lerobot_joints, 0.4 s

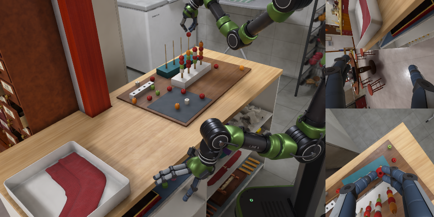R joints 59 41 86 36 -98 112, 461 -754 238, 10 -28 -96, -96 -30 -1, 9, tips 0 -14 146, 12 12 147, -12 12 146. L joints 15 5 113 0 -104 0, 593 352 103, 78 20 -60, -58 -15 -80, 126, tips 0 75 145, 12 -74 147, -12 -74 147. Torso joints 636. Base. Camera 581 1011 861, 3 -83 -56, -100 0 -6
{"right_j1.pos": 59.4, "right_j2.pos": 40.6, "right_j3.pos": 86.1, "right_j4.pos": 35.9, "right_j5.pos": -97.8, "right_j6.pos": 111.6, "right_grip.pos": 7, "right_thumb_x.pos": 0.0, "right_thumb_y.pos": -14.1, "right_thumb_z.pos": 145.9, "right_index_x.pos": 11.5, "right_index_y.pos": 12.3, "right_index_z.pos": 147.0, "right_middle_x.pos": -11.5, "right_middle_y.pos": 12.2, "right_middle_z.pos": 146.2, "left_j1.pos": 14.7, "left_j2.pos": 4.9, "left_j3.pos": 112.9, "left_j4.pos": 0.3, "left_j5.pos": -104.3, "left_j6.pos": -0.2, "left_grip.pos": 100, "left_thumb_x.pos": 0.0, "left_thumb_y.pos": 75.2, "left_thumb_z.pos": 145.4, "left_index_x.pos": 11.5, "left_index_y.pos": -74.1, "left_index_z.pos": 146.5, "left_middle_x.pos": -11.5, "left_middle_y.pos": -74.1, "left_middle_z.pos": 146.5, "t1.pos": 636.0, "forward.pos": 0.0, "left.pos": 0.0, "turn_left.pos": 0.0}

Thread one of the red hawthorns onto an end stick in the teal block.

{"right_j1.pos": 59.0, "right_j2.pos": 41.4, "right_j3.pos": 85.2, "right_j4.pos": 32.8, "right_j5.pos": -95.3, "right_j6.pos": 123.3, "right_grip.pos": 7, "right_thumb_x.pos": 0.0, "right_thumb_y.pos": -14.0, "right_thumb_z.pos": 145.9, "right_index_x.pos": 11.5, "right_index_y.pos": 12.4, "right_index_z.pos": 147.0, "right_middle_x.pos": -11.5, "right_middle_y.pos": 12.3, "right_middle_z.pos": 146.2, "left_j1.pos": 14.7, "left_j2.pos": 4.9, "left_j3.pos": 112.9, "left_j4.pos": 0.3, "left_j5.pos": -104.3, "left_j6.pos": -0.2, "left_grip.pos": 100, "left_thumb_x.pos": 0.0, "left_thumb_y.pos": 75.2, "left_thumb_z.pos": 145.4, "left_index_x.pos": 11.5, "left_index_y.pos": -74.1, "left_index_z.pos": 146.5, "left_middle_x.pos": -11.5, "left_middle_y.pos": -74.1, "left_middle_z.pos": 146.5, "t1.pos": 636.0, "forward.pos": 0.0, "left.pos": 0.0, "turn_left.pos": 0.0}
